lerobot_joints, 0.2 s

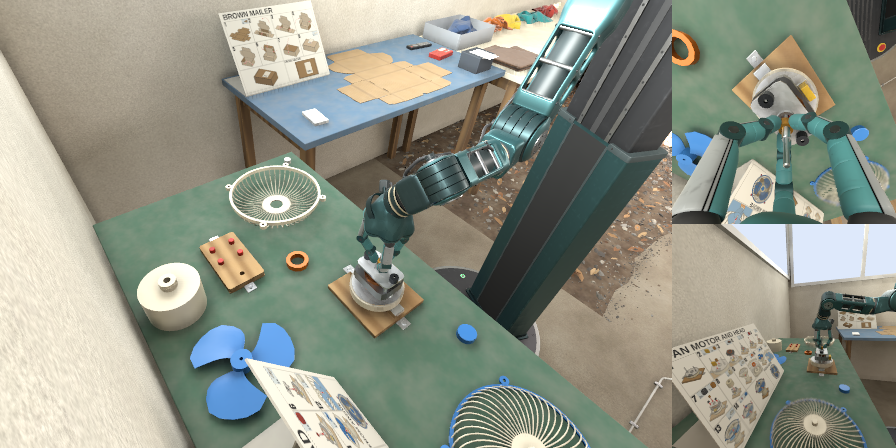R joints -29 23 77 -38 -88 -109, 508 161 904, 0 0 -100, -71 70 0, 12, tips 0 -13 152, 14 8 152, -12 7 152. Torso joints 786. Base. Camera 749 612 1479, -21 -69 -69, -97 25 5
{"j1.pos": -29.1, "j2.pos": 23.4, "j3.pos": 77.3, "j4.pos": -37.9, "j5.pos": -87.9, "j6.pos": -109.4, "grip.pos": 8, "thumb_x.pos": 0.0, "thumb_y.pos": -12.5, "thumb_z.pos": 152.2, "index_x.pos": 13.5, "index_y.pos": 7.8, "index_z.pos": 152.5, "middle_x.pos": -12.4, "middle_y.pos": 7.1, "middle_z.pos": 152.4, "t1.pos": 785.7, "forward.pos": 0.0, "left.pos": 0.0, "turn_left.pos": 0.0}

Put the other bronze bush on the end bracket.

{"j1.pos": -29.0, "j2.pos": 23.2, "j3.pos": 76.8, "j4.pos": -37.9, "j5.pos": -87.3, "j6.pos": -109.0, "grip.pos": 0, "thumb_x.pos": 0.0, "thumb_y.pos": -3.4, "thumb_z.pos": 147.9, "index_x.pos": -2.4, "index_y.pos": 1.8, "index_z.pos": 144.6, "middle_x.pos": -0.4, "middle_y.pos": 3.2, "middle_z.pos": 146.6, "t1.pos": 785.7, "forward.pos": 0.0, "left.pos": 0.0, "turn_left.pos": 0.0}
